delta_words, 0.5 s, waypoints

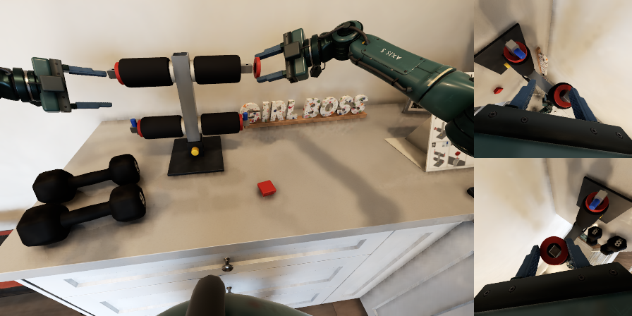R 66 155 573, -87 36 33, 8 77 -63, 52. L -347 187 500, 76 28 59, -6 -87 49, 66. Base. Head -7 40. Camera 443, 0 64 77, 100 0 0

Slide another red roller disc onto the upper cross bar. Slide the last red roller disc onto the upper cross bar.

R left 10 up 2 near 2 tipaway 0 close 10 L right 7 down 1 tipaway 0 B500500500
